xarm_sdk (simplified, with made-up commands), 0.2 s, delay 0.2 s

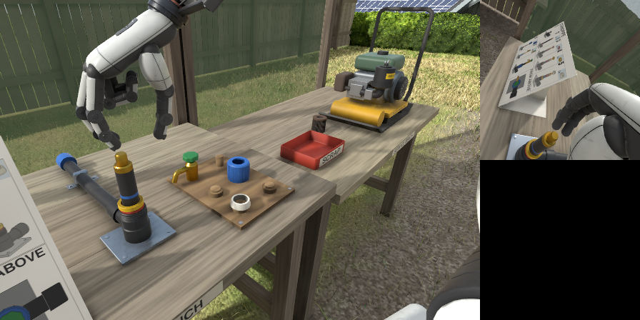R 536 224 230, 1 0 -100, 5 100 0, 55, tips 21 28 177, 34 104 178, 9 105 178, -14 58 90, -31 56 83. Base. Camera 41 266 427, 79 -39 -48, -44 -90 0
arm.set_servo_cartesian([535.8, 223.8, 230.1, 179.9, 0.6, 177.3])
arm.set_gripper_position(343)
arm.move_thumb(21.3, 28.3, 176.6)
arm.move_index(34.0, 104.1, 178.2)
arm.move_middle(8.7, 104.9, 178.0)
arm.move_ring(-14.4, 57.7, 89.6)
arm.move_little(-30.5, 55.6, 83.4)
base.move(0.0, 0.0, 0.0)

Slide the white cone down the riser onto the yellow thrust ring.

arm.set_servo_cartesian([529.5, 137.7, 189.3, 179.8, 0.1, 166.0])
arm.move_thumb(21.5, 28.2, 176.7)
arm.move_middle(8.7, 104.5, 177.9)
arm.move_ring(-14.3, 57.6, 93.8)
arm.move_little(-29.7, 55.7, 84.0)
base.move(-0.1, 0.0, 0.0)
